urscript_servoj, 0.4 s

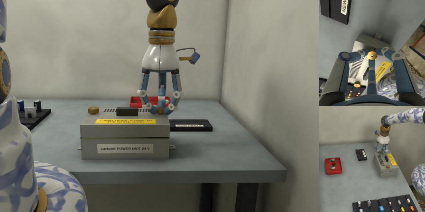R joints -31 33 -61 111 34 57 124, 460 -119 98, 0 0 -100, -98 -17 0, 19, tips 0 -17 146, 16 9 147, -15 9 146. Torso joints 468. Base. Camera -151 -278 274, 93 25 -26, 26 -97 2
servoj([-0.5397, 0.5753, -1.0627, 1.9364, 0.5999, 0.9896, 2.1639])
rq_move(221)
set_thumb([0.000, -0.017, 0.146])
set_index([0.016, 0.009, 0.147])
set_middle([-0.015, 0.009, 0.146])
set_torso([0.468])
set_base([0.000, 0.000, 0.0000])

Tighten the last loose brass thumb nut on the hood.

servoj([-0.5730, 0.6119, -1.1243, 1.9348, 0.6508, 1.0181, 2.4029])
rq_move(247)
set_thumb([0.000, -0.007, 0.142])
set_index([0.004, 0.000, 0.140])
set_middle([-0.004, 0.001, 0.140])
set_base([0.000, 0.000, 0.0002])
